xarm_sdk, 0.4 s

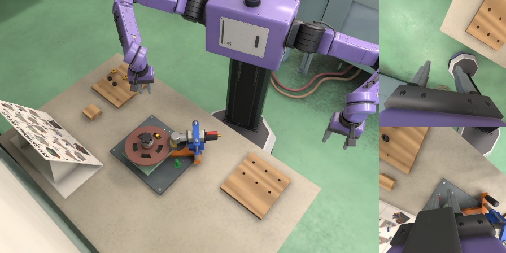R 452 -288 1007, -9 -4 -99, -47 88 0, 24. L 401 451 1022, 0 0 -100, 1 -100 0, 59. Base. Camera 1121 276 1965, -50 -28 -82, -43 90 -4
right.set_servo_cartesian([452.4, -288.2, 1007.3, 179.7, -5.7, -152.2])
right.set_gripper_position(217)
left.set_servo_cartesian([400.7, 450.5, 1021.5, 179.9, 0.1, 0.6])
left.set_gripper_position(535)
base.move(0.0, 0.0, 0.0)

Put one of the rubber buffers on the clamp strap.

right.set_servo_cartesian([406.3, -419.1, 967.4, 180.3, -9.2, -151.9])
left.set_servo_cartesian([400.7, 450.7, 1021.5, 179.9, 0.1, 0.6])
base.move(0.0, 0.1, 0.0)
